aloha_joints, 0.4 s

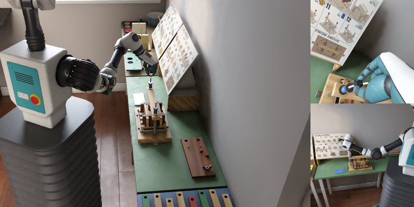R joints 47 -15 61 -49 -101 72, 594 -204 266, -1 -1 -100, 26 -97 1, 3, tips 17 34 125, 16 59 126, 7 45 63, -10 43 56, -22 41 51. Torso joints 440. Base. Camera -898 -841 1195, 76 31 -57, 40 -92 3
[0.823, -0.256, 1.063, -0.850, -1.759, 1.257, 0.03, 0.017, 0.034, 0.125, 0.016, 0.059, 0.126, 0.007, 0.045, 0.063, -0.010, 0.043, 0.056, -0.022, 0.041, 0.051, 0.440, 0.000, 0.000, 0.000]

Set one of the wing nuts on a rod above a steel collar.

[0.847, -0.238, 1.036, -0.786, -1.793, 1.247, 0.00, 0.017, 0.048, 0.120, 0.018, 0.044, 0.120, 0.007, 0.045, 0.062, -0.010, 0.043, 0.055, -0.021, 0.041, 0.051, 0.440, 0.000, 0.000, 0.000]
